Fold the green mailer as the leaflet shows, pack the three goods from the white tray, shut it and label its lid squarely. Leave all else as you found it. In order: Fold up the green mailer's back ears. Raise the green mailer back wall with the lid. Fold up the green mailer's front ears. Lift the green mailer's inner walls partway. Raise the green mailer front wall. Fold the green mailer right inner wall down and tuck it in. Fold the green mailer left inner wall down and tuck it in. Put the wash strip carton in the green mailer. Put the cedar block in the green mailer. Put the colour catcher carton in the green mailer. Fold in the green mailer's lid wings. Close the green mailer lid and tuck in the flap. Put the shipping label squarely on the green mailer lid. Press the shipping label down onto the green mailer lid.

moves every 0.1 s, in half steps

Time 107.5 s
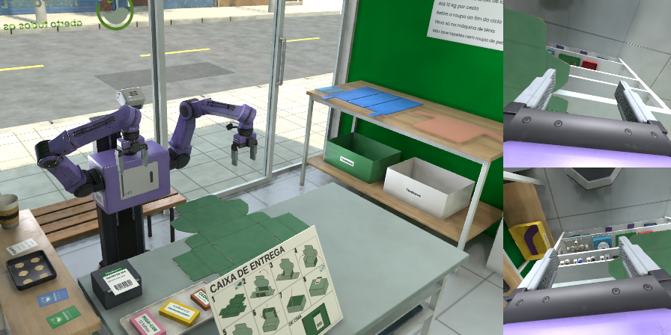C526 R393700652501600500575499566094e319681636 L503708698500600500575500566094e439668750

hold
R500498500 L500498500
R500490500e500492500 L500490500e500492500
R500480500e500480500 L500480500e500480500
R500468500e500468500 L500468500e500468500
R500458500e500456500 L500458500e500456500
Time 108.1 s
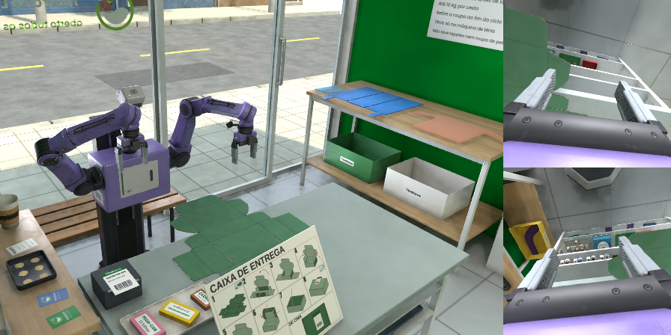C526 R394697652501600501575499566094e319679636 L503705698500600500575500566094e439666750

R500446500e500448500 L500446500e500448500
R500436500e500440504 L500436500e502442500
R500428500e498432510 L500428500e502440500
R500428502e498430508 L500428500e502438500
R500428502e498430508 L500430500e500436500
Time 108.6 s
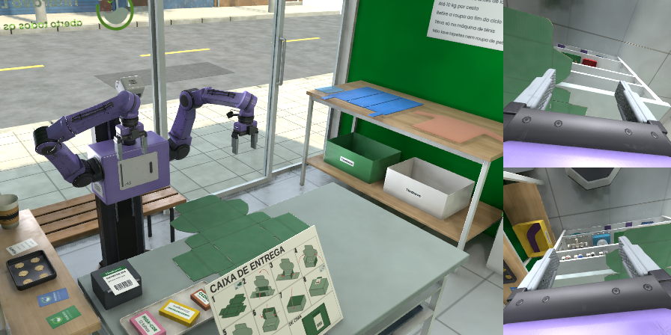C526 R394685653501600500575499566094e319668637 L503693698500600500575500566094e439656750

R500434500e500434502 L500434500e500436500
R500436500e500436500 L500436500e498436500
R500436498e500438498 L500436500e498436500
R498436500e500438498 L500436500e498436500
R498434500e498436500 L500434500e500436500
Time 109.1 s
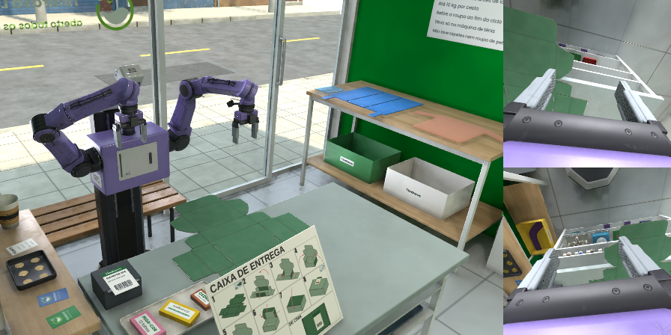C526 R394673652501600500575499566094e319656638 L503681698500600500575500566094e439644749

R498434500e500436500 L500434500e500436500
R500434500e500434502 L500434500e500436500
R500434500e500434502 L500434500e500436500
R500434500e500434502 L500434500e500436500
R500434500e500436500 L500434500e500436500
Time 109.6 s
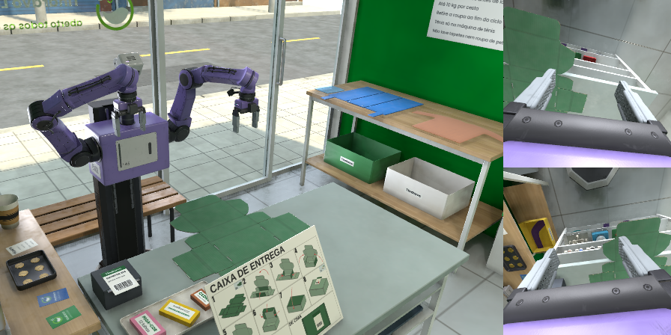C526 R393661652501600500576499566094e319643638 L503669698500600500575500566094e439632749

R500434500e500436500 L498434500e500436500
R500436500e502438498 L498436500e500436500
R500434500e500436502 L500434500e500436500
R500434500e500436502 L500434502e500436500
R500434500e500434502 L500434502e500436500
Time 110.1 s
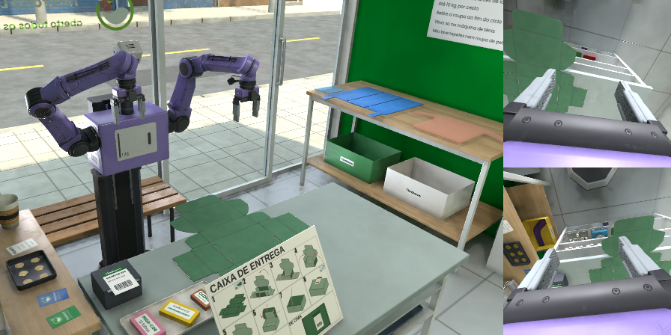C526 R393648652501600500576499566094e319631638 L503656698500600500575500566094e439619749

R500434500e500436502 L500434502e500436500
R500434500e500436500 L500436500e500436500
R500434500e500436500 L500434500e500436500
R500436500e502438496 L500438500e500436500
R500444500e502442492 L500444500e498436500
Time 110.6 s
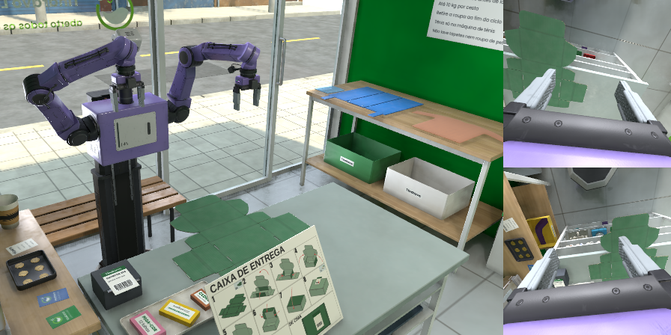C526 R394636653501600500575499566094e319619638 L503644698500600500575500566094e439607750

R500454500e500450490 L500452500e498440502
R500466500e500462492 L500464500e498454502
R500478500 L500476500e498472502
hold
L500494500
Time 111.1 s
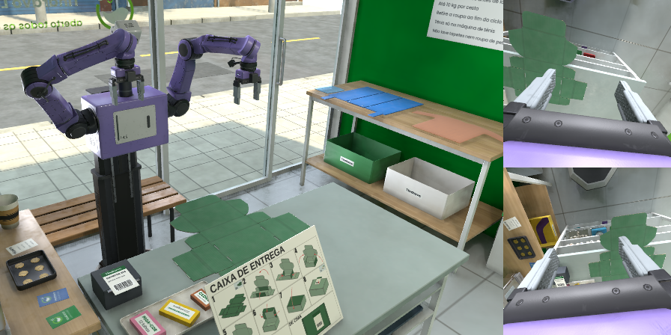C526 R394631652501600500575499566094e319612636 L503639698500600500575500566094e439599750

R500496500
hold
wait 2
B500500501
B502500508
B505500520
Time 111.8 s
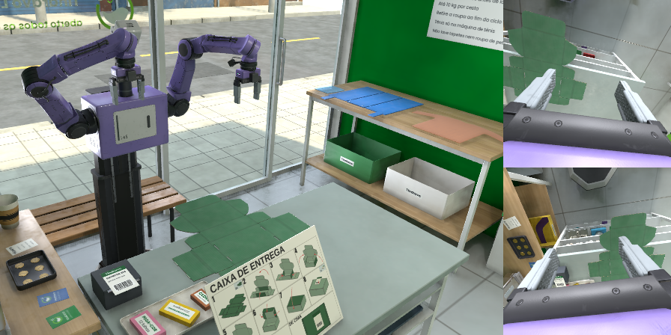C526 R394631653501600500575499567094e320612636 L504639699500600500574500567094e439599750

B509500535
R506500500 L504502502 B512501548
B515501559
L504502504 B517501568
Re496494508 L502500504 B519501574
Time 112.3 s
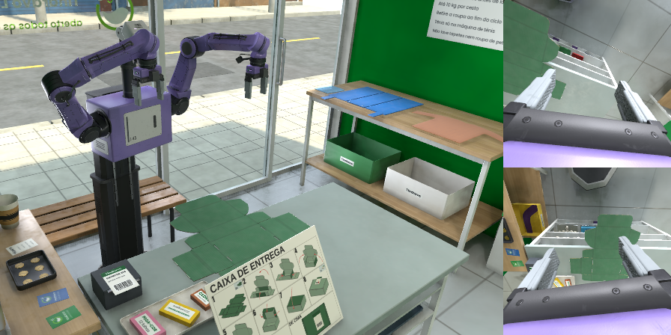C526 R416631656501600501561499580094e342612626 L514639722500600500560500580094e440599759

B520501580
B520502581
R502500502 B520502581
B520501576
B518501570
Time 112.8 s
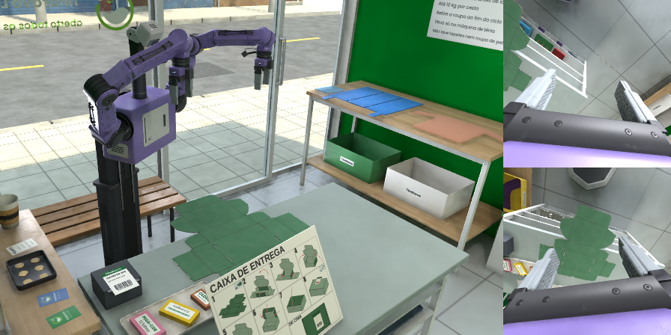C526 R444631667500600501536499593094e380611619 L519639758500600500536500593094e438599773

B516501562
B513501553
R496498500 B510501539
R496498498 L498498498 B506500526
B504500512
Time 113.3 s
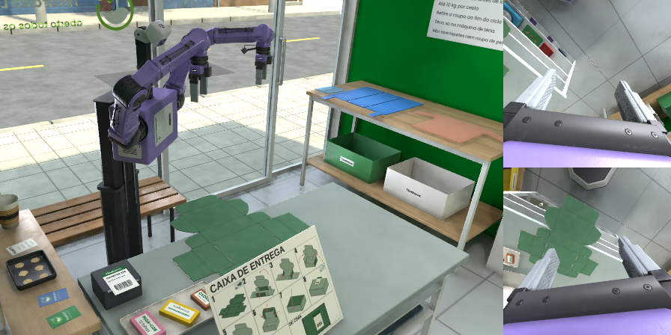C526 R457631677500600501522499598094e404611620 L518639778500600500521500598094e435599781

Re506506494 L498498494 B508500503
R496500496 B519500500
B534500499
B547500499
B557500499
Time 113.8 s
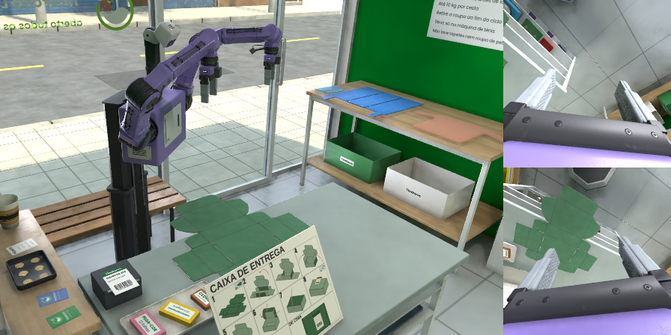C526 R470631673501600501522499598094e418612616 L532638775500600500521500598094e447599779

B563500500
B564500500
B561500500
B554500500
B544500500
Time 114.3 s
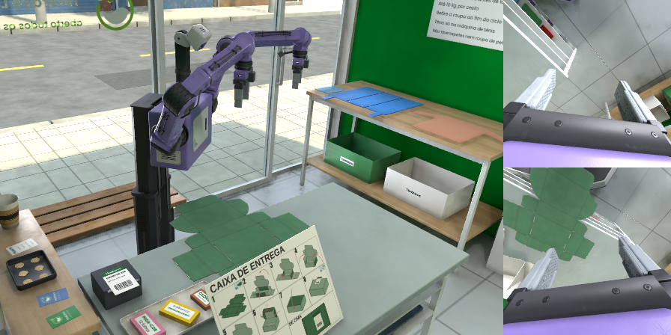C526 R501631667500600501522499598094e448612610 L563639768500600500521500598094e477599773

B531500500
B516500500
B505500496
B502500486
B505500472
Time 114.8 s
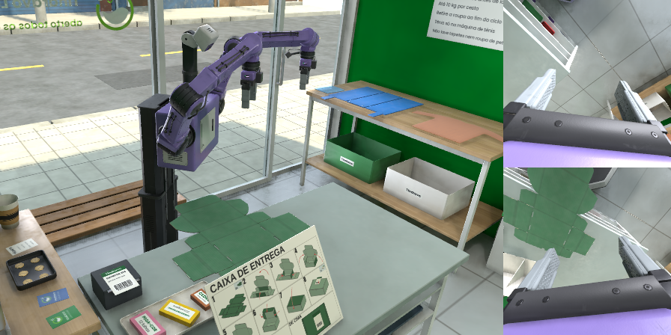C526 R505630664501600501524499597094e455612608 L569638764500600500523500597094e486599770

R502500496 L502500496 B509500459
B512500447
R508502492 L510502492 B514499437
L500500494 B516499428
L494496496 B517499422
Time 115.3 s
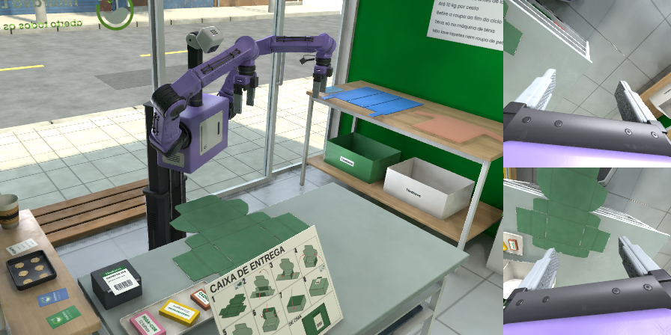C526 R500631647500600501544499590094e440612603 L584639731500600500543500590094e502599756

B518499419
R498500498 B518499417
B518499417
B518499419
B517499424
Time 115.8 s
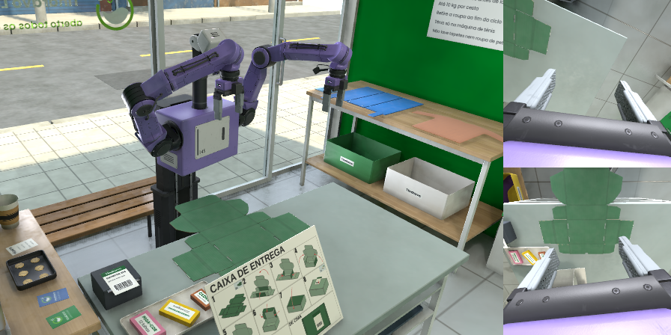C526 R487631627501600501567499574094e416612602 L591639684500600500567500575094e519599731

B515499431
B513499440
B511499451
R502500504 L502500504 B508500464
B505500478
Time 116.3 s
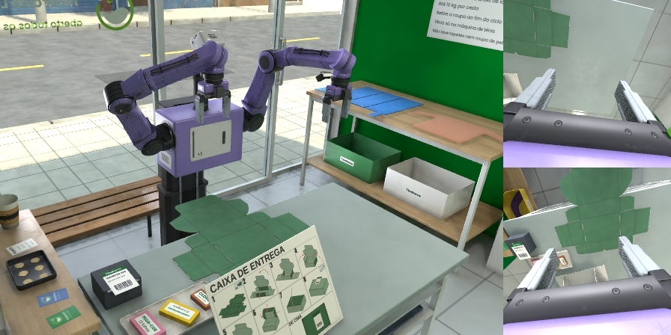C526 R475631616501600501579499561094e400612605 L588639654500600500579500561094e527599712

L502500506 B502500491
R502498506 L502500508
R502498504
hold
hold
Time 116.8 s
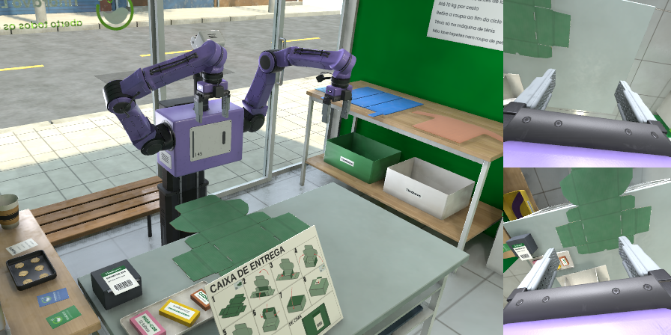C526 R475631617501600500580499560094e399612606 L588639654500600500579500561094e527599710

hold
hold
hold
hold
R500500500
R502502496498502500500
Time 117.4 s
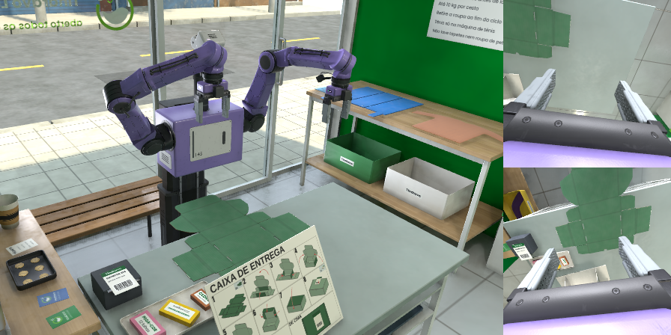C526 R475631617501600500580499560094e400612606 L588639654500600500579500561094e527599710

R504504490494506498500
R506506484488510496500
R511508476482516491500
R513508468474520487500
R517508460470524483500
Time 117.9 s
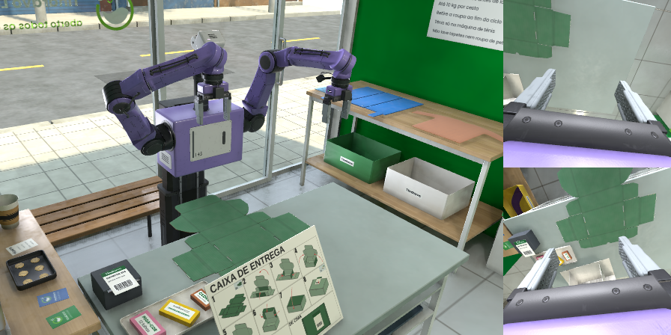C526 R477632614504600493584501555094e399612606 L588639654500600500579500561094e527599710

R523506453465528477500
R528502447461532471500
R534496443457536465500
R540488441453538457500
R546478439452536449500
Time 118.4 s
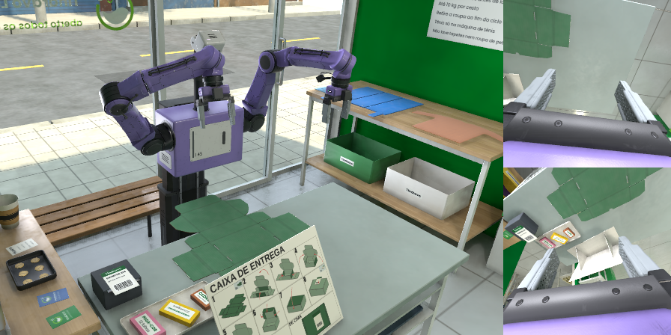C526 R482632604517593466593496536094e397613605 L588639654500600500579500561094e527599710

R552468440450534438500e480508497
R556454442450532428500e476510497
R562440448452526419500e476510497
R567426456453518411500e476514493
R573414466457508405500e476516491
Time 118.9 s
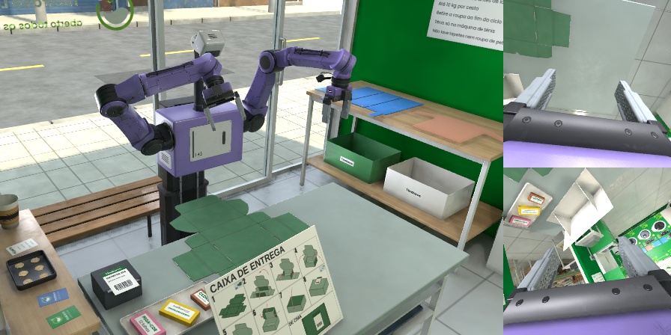C526 R492624593542563435590464523094e393615604 L588639654500600500579500561094e527599710

R577404478459496399500e476520489
R580400488463480399500e474522487
R582402502465466401500e474526485
R580416514469452411500e475528481
R577440526472440425500e477532481
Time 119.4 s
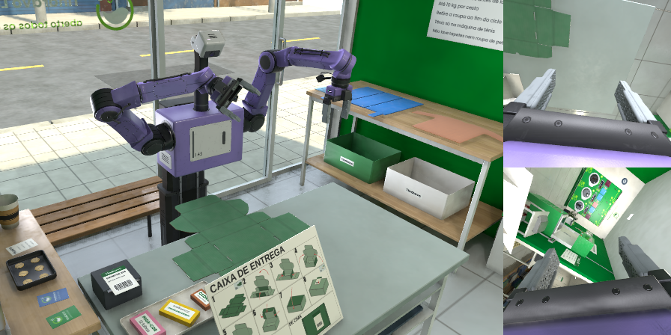C526 R507606590572509431550425543094e389619602 L588639654500600500579500561094e527599710

R573472538476430443500e477534479
R567510550481424463500e479534479
R556550560484420484500e479536479
R546592569490416504500e479536479
R530632573495418522500e479538481
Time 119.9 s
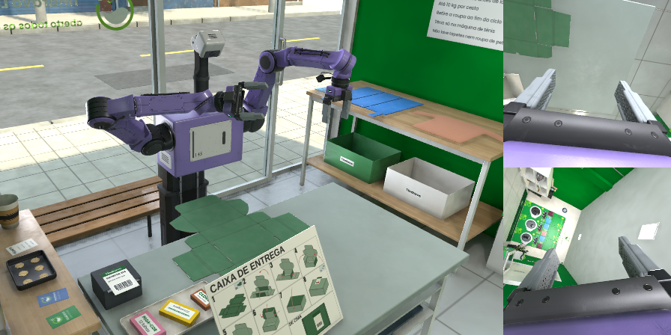C526 R519607598594481472504424565094e386624599 L588639654500600500579500561094e527599710

R514670574499420540500e479538481
R494704568502428556500e478536483
R472728557506436570500e480534485
R449746546508446580500e480534487
R427756530507456590500e482532489
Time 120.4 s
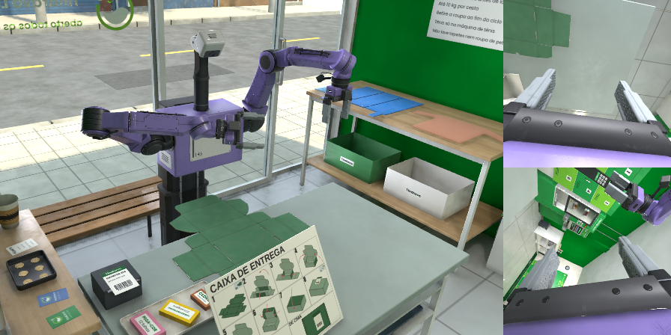C526 R519641611598511517498423564094e382631595 L588639654500600500579500561094e527599710

R404764511503468598500e482532491
R384754495501478600500e484528494
R369738480497488600500e484526496
R359720468493498600500e486526494
R353698458487504596500e488522496
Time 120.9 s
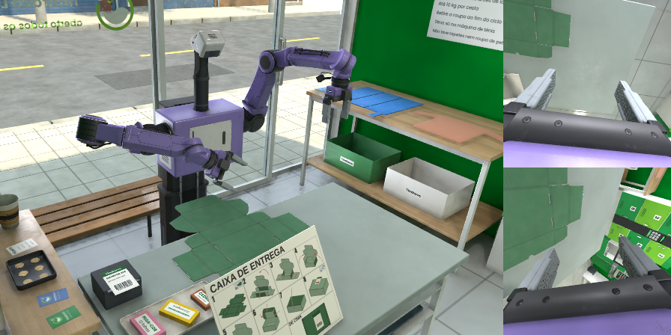C526 R499687611570564531534431564094e378637594 L588639654500600500579500561094e527599710

R351674448481510589500e490520496
R354650444480512583500e492518496
R360626440476514575500e492516498
R370606440476516567500e494514498
R382584442474516559500e494512498
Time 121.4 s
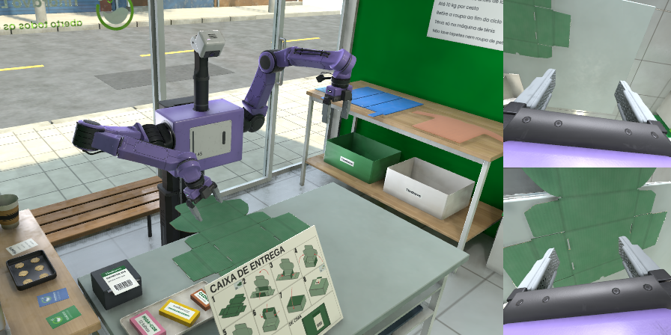C526 R473716602530593518566465566094e375642593 L588639654500600500579500561094e527599710

R396566447475514549500e496508500
R411552453477512541500e498510498
R427540460479510533500e500508498
R443528468483508528500e500504498
R459520477487506520500
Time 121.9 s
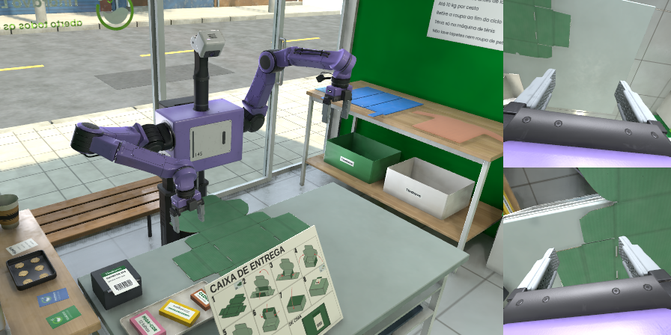C526 R456726593505600503577494563094e374644593 L588639654500600500579500561094e527599710

hold
R488504494
R494502498
hold
hold
hold
